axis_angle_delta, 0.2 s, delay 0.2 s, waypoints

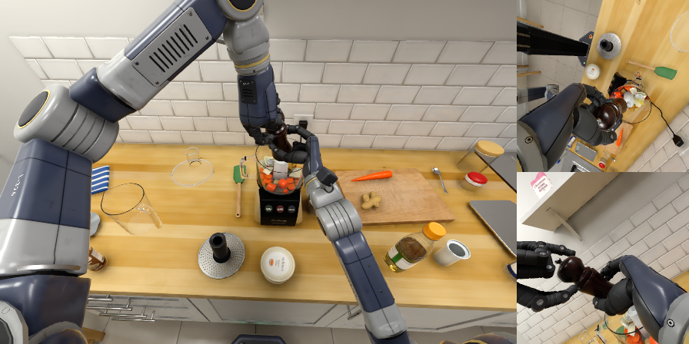R 541 -35 333, 59 81 -7, 78 -53 34, 35, tips 14 21 124, 23 71 125, 7 71 125, -10 43 56, -22 42 51. L 522 -11 404, 57 -47 -67, 65 -24 72, 64, tips 15 -7 125, 24 -86 126, 6 -86 126, -10 -40 62, -21 -39 57. Base. Head 2 46. Camera 115 3 656, 69 2 -72, 4 -100 0

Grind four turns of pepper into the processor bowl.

right position: 0.0 0.0 0.0; rotation: -0.07 -0.26 -0.96 0.3; gripper: 2.0; thumb: 0.4 2.2 -0.5; index: -0.2 -1.1 -0.3; middle: 0.0 -1.0 -0.3; ring: 0.0 0.0 0.0; little: 0.1 -0.1 0.1
left position: 0.0 -0.2 0.0; rotation: -0.23 0.25 0.94 25.4; gripper: 6.5; thumb: 0.0 0.0 0.0; index: 0.0 -0.1 0.0; middle: 0.0 0.0 0.0; ring: 0.0 0.0 0.3; little: 0.1 0.0 0.2
base: 0.0 0.0 0.0
head: 0.1 0.0
